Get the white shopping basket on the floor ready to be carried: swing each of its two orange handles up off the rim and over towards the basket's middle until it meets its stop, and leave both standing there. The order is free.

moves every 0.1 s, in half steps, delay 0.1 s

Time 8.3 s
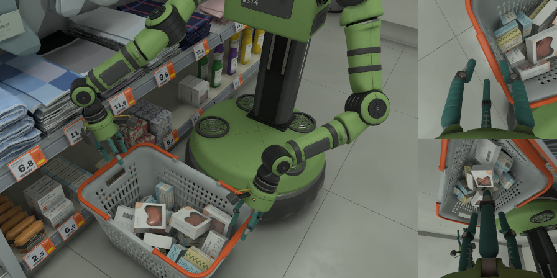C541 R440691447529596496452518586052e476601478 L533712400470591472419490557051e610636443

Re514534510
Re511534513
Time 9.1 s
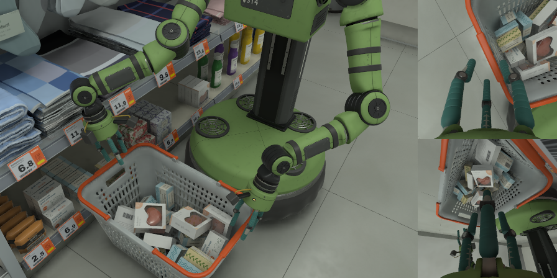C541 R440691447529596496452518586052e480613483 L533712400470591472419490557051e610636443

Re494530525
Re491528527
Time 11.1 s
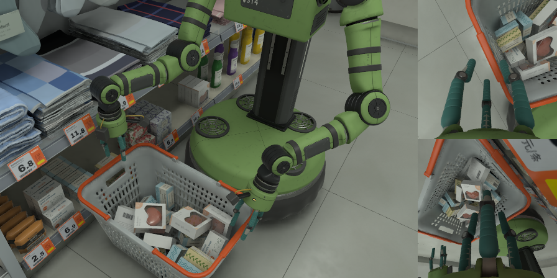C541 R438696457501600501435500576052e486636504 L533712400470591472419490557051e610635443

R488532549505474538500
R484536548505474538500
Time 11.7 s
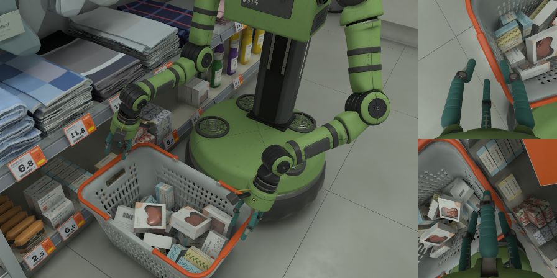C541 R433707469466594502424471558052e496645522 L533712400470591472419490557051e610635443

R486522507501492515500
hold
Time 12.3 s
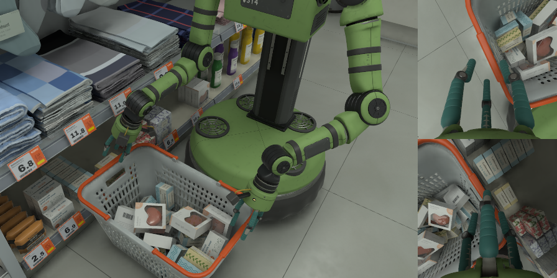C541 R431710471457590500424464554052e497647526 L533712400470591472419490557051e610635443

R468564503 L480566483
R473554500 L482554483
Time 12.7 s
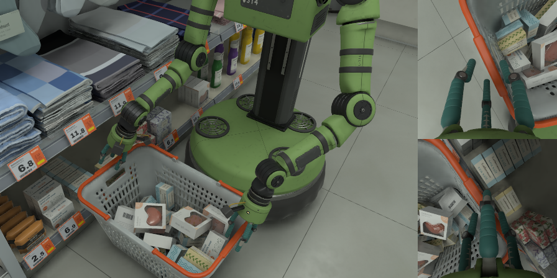C541 R426721471458591501424464554052e491645522 L530722397470591473419490557051e602637444

hold
hold
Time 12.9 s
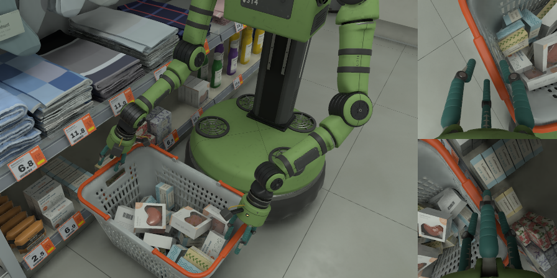C541 R425722471458591501424464554052e490644522 L530723397470591473419490557051e600637444

hold
R500500500500500500476 L500500500500500500476
hold
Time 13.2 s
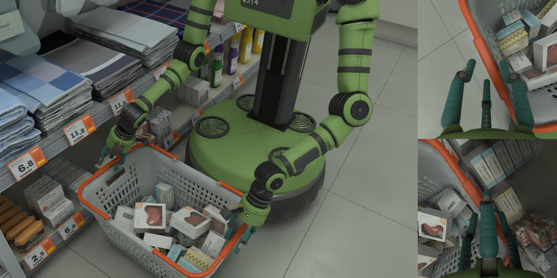C541 R425722471458591500424464554052e490644522 L530723397470591472419490557051e600637444

hold
hold
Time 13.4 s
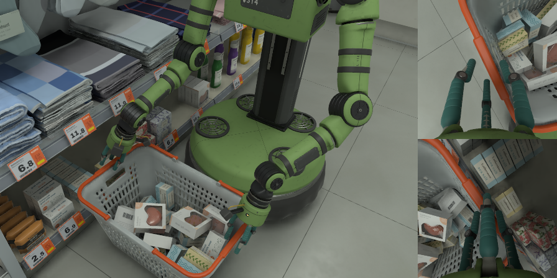C541 R426722471458591500424464554038e490644522 L530723397470591472419490557051e600637444

hold
hold
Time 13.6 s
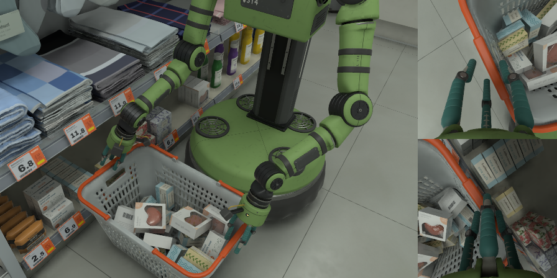C541 R426722471458591500424465554038e490644522 L530723397470591472419490557043e600637444

L507502496
hold
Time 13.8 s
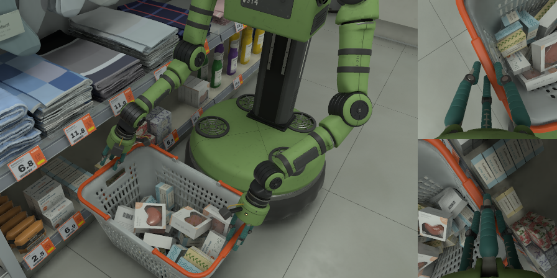C541 R426722471458591500424465554038e490644522 L529723397469591473419490558030e599637444

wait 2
R500496502492496506510
R501494502486492513505
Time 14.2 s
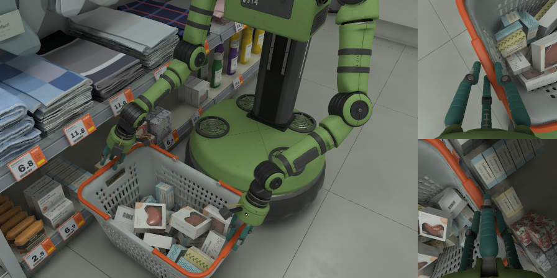C541 R426722471458591500424465554038e490645522 L529723397469591473419490558030e599637444

R503494503487494511500
hold
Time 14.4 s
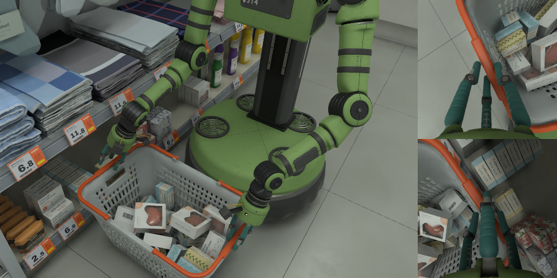C541 R425721472455589496424464554045e492646525 L529723397469591473419490558030e599637444

hold
hold
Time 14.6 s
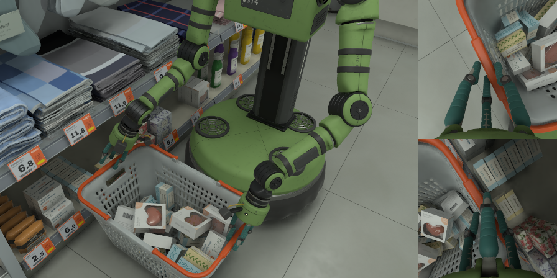C541 R426721472453588492424464554043e493646527 L529723397469591473419490558030e599637444

hold
hold
R500500500500498500485
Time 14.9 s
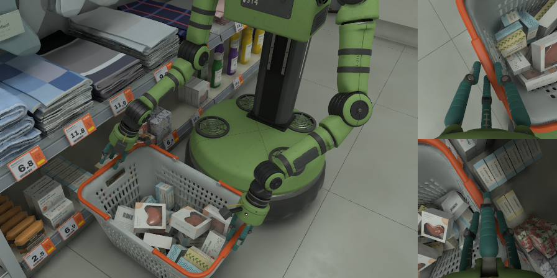C541 R426721472453588492424464554043e493646527 L529723397469591473419490558030e599637444

hold
R500500500
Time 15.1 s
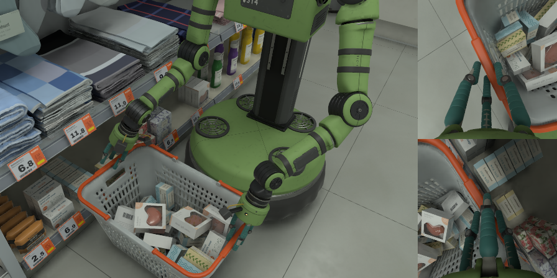C541 R426721471453588492424464554032e493646527 L529723397469591473419490558030e599637444

R500500500
hold
R500500500500502500495
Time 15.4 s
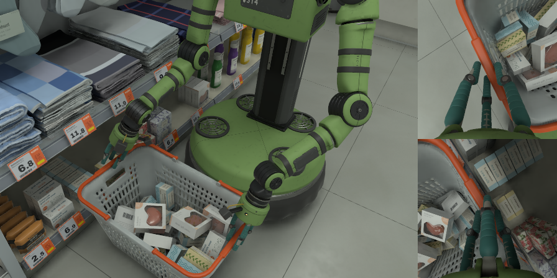C541 R426721471453588492423464553032e493646528 L529723397469591473419490558030e599637444

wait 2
R500488500503502503500 L505482497
R502474499504502507500 L504460499
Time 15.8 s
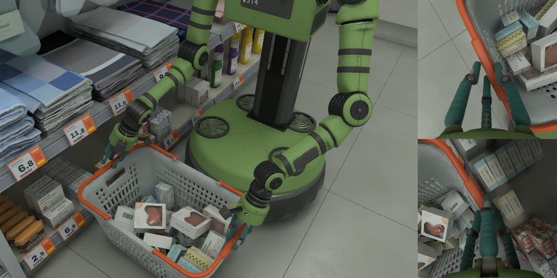C541 R426721471453588492423464554032e493646527 L529723397469591473419490558030e599637444

R505458497506502510500 L497430503
R505450495506502510500 L490416508500498500506
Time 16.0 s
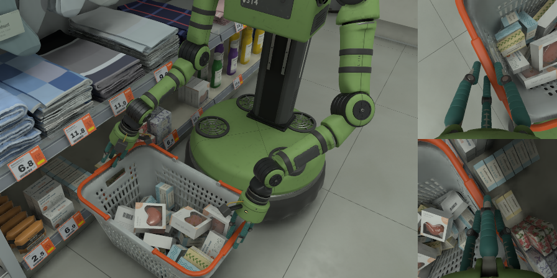C541 R426718471451587494424461553031e494647527 L529719397470591473419491558031e601637444

R507450496 L485420511
R507458496503502505500 L485436511
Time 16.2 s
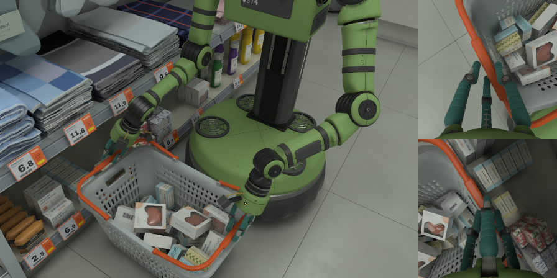C541 R427714471449586496425458552031e496647528 L528711398471592473419492559032e604636442

R503474497 L490462506
hold
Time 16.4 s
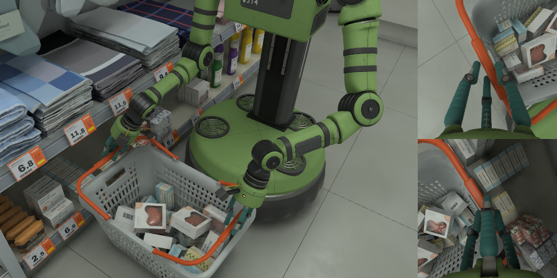C541 R428710470448586497426457552030e497647528 L526706399471592473419492559032e605635442

hold
hold
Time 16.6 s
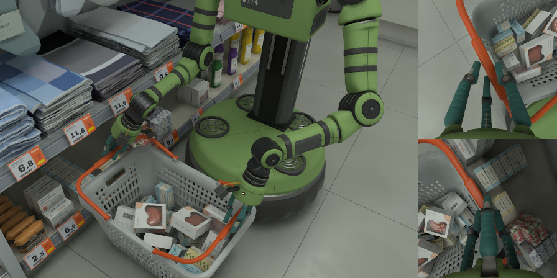C541 R428709470448585497426457552030e497647528 L526705399471592473419491558032e605635441

R498498500
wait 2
R500490500500500502504 L490478506500498502510
R500480498 L476456515501498504500
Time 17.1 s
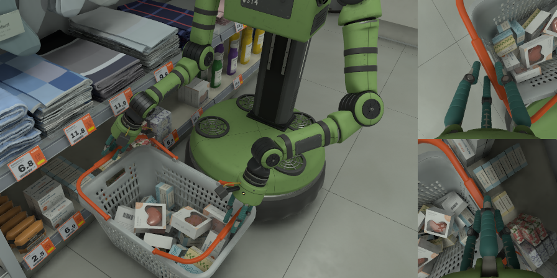C541 R428709470448585497426457552030e497647528 L526705399471592473419491558032e605635441

R505470495 L453434532503498505500
R506464493 L435426546505498505500
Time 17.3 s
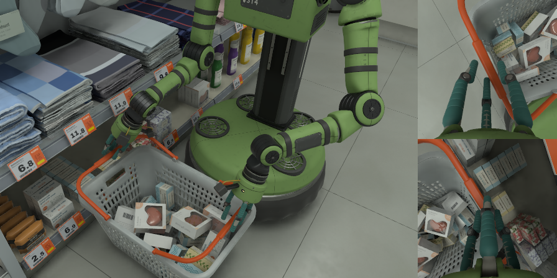C541 R428708470448585497426456551029e498647528 L525702400470591473419491558042e605635441

R508462492496502499500 L417428560507500506500
R513464489491502494500 L410438566509500506492
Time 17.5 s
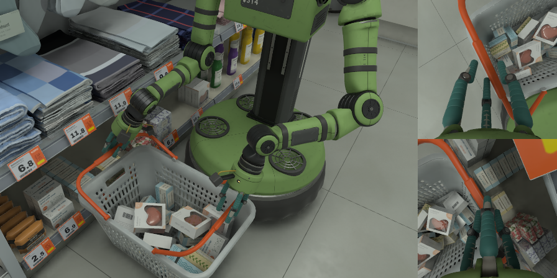C541 R429705470448585498426456551029e498647528 L520695403469591473419489557042e603635440

R515464487488502491500 L402454571509502506500
R517464488484502488500 L399468574509502506500
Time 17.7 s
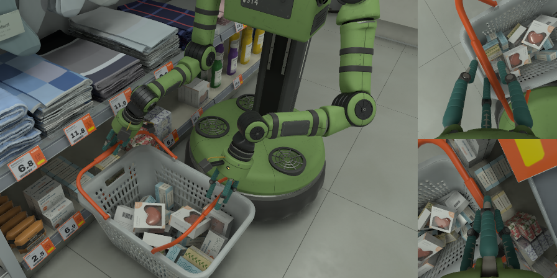C541 R430702469449586497426457551030e499647528 L513689409468592475419487557042e598635441

R520464486483502486500 L399484574507502506500e421494501
R522466485482502483500 L402498573507500506500e424482492
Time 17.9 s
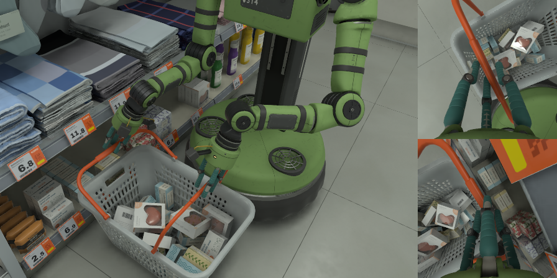C541 R431699468451587495424461552031e500647528 L503685415466592478420484557034e591636442

R525474481482500481500 L410512566505500505500e426480492
R523482481484498480500 L425520556e436482501
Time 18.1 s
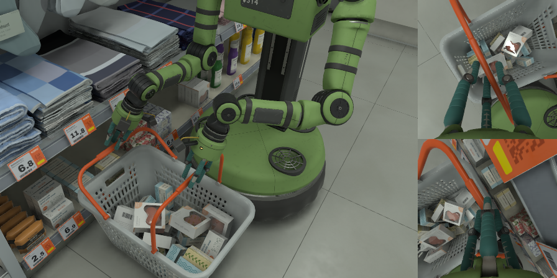C541 R432695467455589490423468555025e500647528 L494685422464591480420481557034e584635441

R518492484487498485500 L455516534503500503500e460490503
L480508514
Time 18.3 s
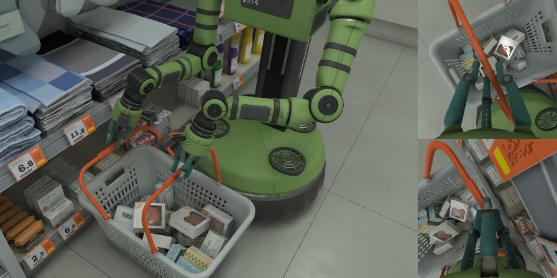C541 R434692466460591486421474556025e501647528 L487686428464591481420480557034e577633441

hold
hold
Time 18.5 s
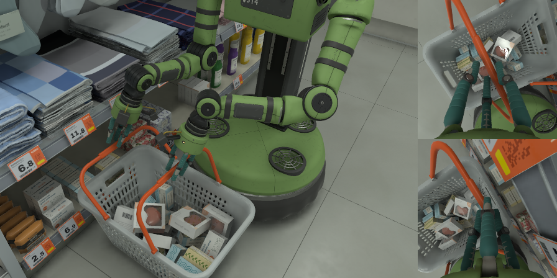C541 R435691465463591484421478557025e501647528 L484687429463591482420479556034e575632441

R500502500500500500500
hold
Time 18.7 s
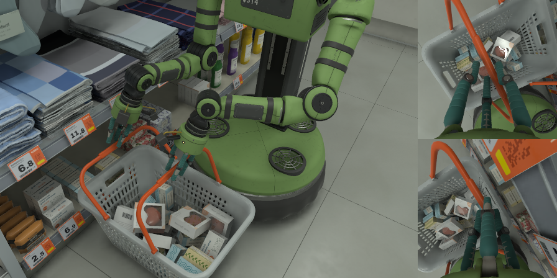C541 R435691465463591484421478557025e501647528 L484687430463591482420479556034e575632441

hold
R500502500 L500500500
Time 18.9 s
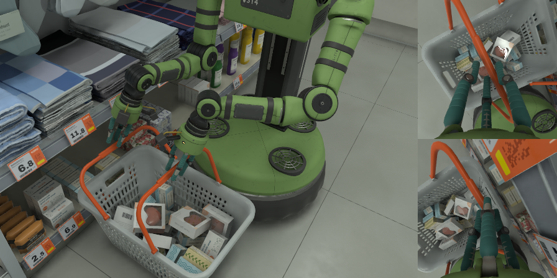C541 R435691465463591484421478557024e501647528 L484687429463591482420478556035e575632441

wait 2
R503498497497500495500 L493504504
R507494496492498490500 L487508509e486494499
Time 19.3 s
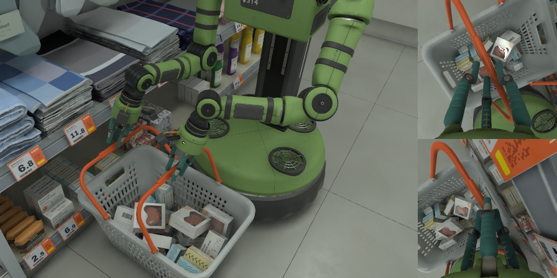C541 R434691465463591484421478557024e501647528 L484687429463591482420478556034e575632441

R513486491486498482500 L482510514e480490497
R520480486481498475500 L482508514e481490495
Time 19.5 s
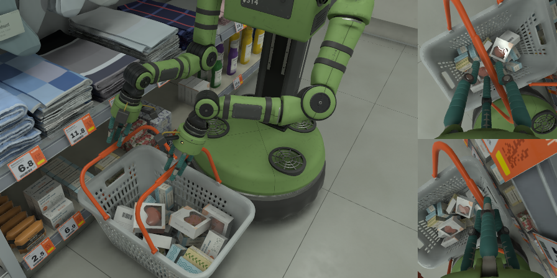C541 R435690465466592481420482557024e500647528 L483688430463591482420478556034e574632442

R525476481479500470500 L487506509e486494499
R530476479477500468500
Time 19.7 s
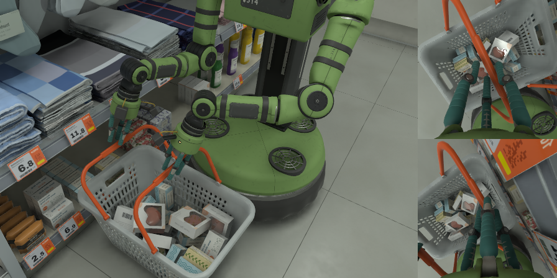C541 R437688464474593476418492557024e500647527 L481689432463591482420479556034e572631441

R532480477477500468500
R532482477479500470500
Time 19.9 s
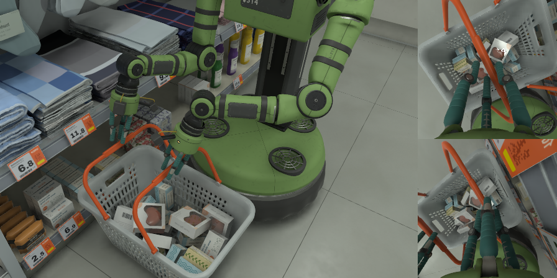C541 R439685462483593469418504558024e499647526 L481689432463591482420478556034e572631441

R530488479484500473500
R523494481487500478500
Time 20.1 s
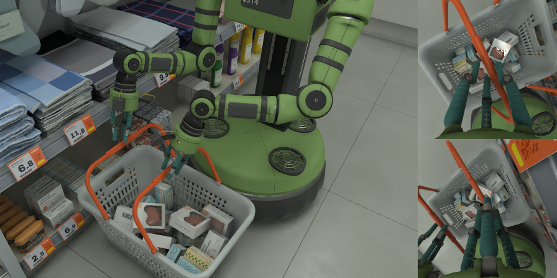C541 R441683461491592463419515557024e499647525 L481689432463591482420478556034e572631441

R515502487
hold
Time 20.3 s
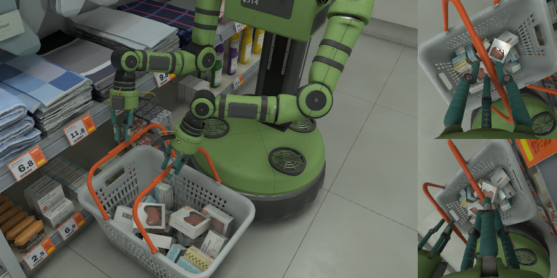C541 R443682459496592460420521556024e499646524 L481689432463591482420478556034e572631441

hold
hold
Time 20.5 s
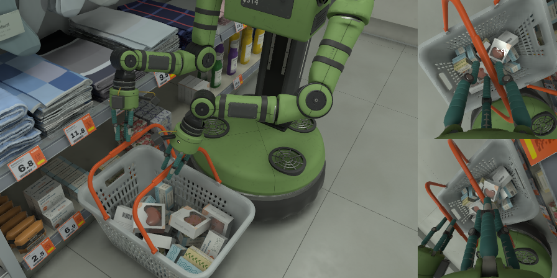C541 R444681459497591459420523556024e499646523 L481689432463591482420478556034e572631441

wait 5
R515504489503500505500 L506486501500500500540
R530496479507500512500 L517466504500500500540
R550490465514500520500 L536440503500500500540
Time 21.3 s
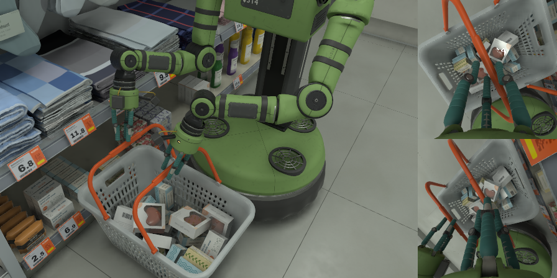C541 R444681459497592460420522556024e499646523 L481689432463591482420479556034e572631441

R563490454516500527500 L556428497500500500540
R573494448520500530500e540498487 L574430485500500500534
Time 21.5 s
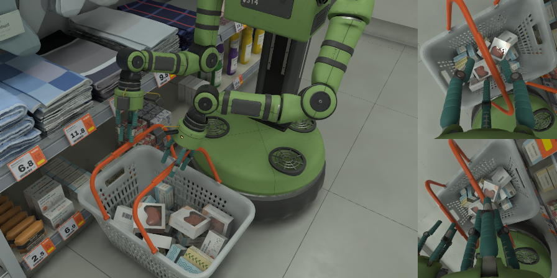C541 R448680456492593463419515557024e502646522 L484684433463591482420478556068e575631439

R578500443520500530500e520498493 L585442474
R577500445516500527500e504496491 L593454463
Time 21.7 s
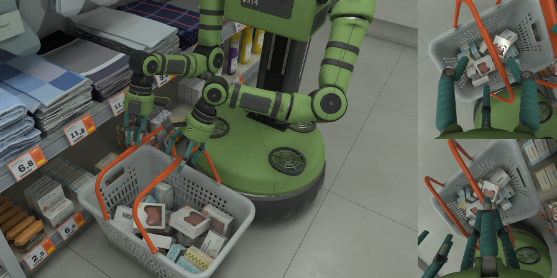C541 R454679452483594469418504557024e506646521 L490677432462591482420478556084e581630436

R573506448512500519500e497494487 L595464457
R567514455508500510500e498494485 L597474450502500499500
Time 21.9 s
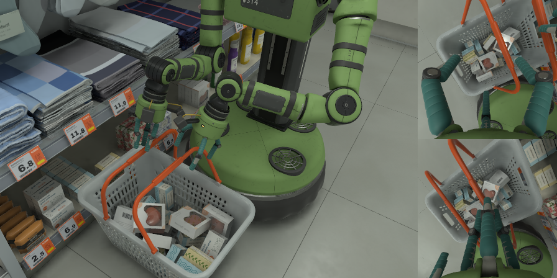C541 R461679446475593475418494557024e507646520 L498672429462591482420478556102e589629433

R560518459e491496485 L593482447
R547518468e488498491 L580490452
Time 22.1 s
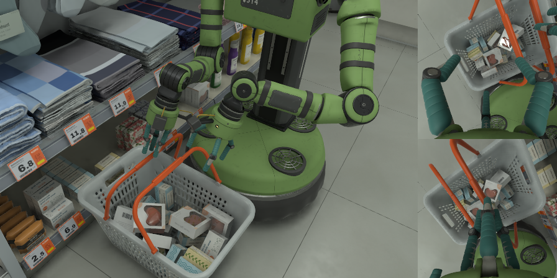C541 R468680442471593478419488557024e507645518 L507670425462591482420478556102e598626430

R535516474e492498492 L559496463
R525510481e493498494 L532498479
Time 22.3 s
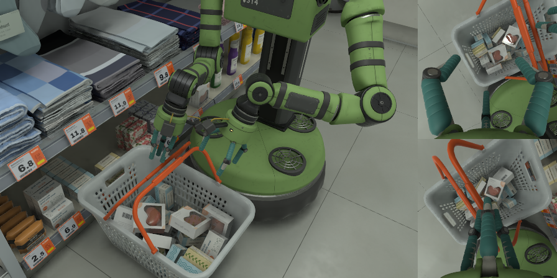C541 R472682439470593478419487557024e506645517 L515668420462591482420478556102e606624429

R520504486e495498495 L513498489
R510500492e494498499
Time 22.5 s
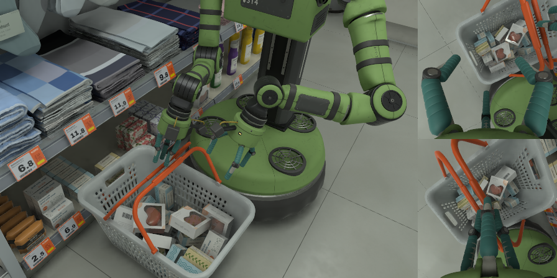C541 R475683437470593478419488557024e505645516 L519668417462591482420478556102e610622428

hold
hold
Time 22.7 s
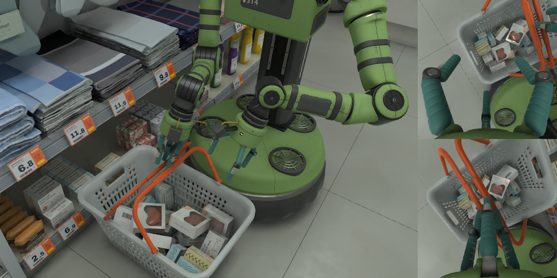C541 R476683436471593478419488557024e505644516 L519668417462591483420478556102e610622428

hold
R505482503498500500540
